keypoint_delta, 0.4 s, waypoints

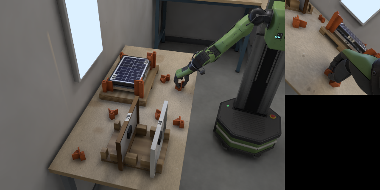R 229 939 1220, 3 100 9, -100 2 8, 6, tips 15 36 124, 24 57 125, 6 56 126, -10 40 66. Base. Camera 972, 0 64 77, 100 0 0

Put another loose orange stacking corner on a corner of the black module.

R499501500496499500507499500t501513496i498494498m500494497r500500498 B500500500
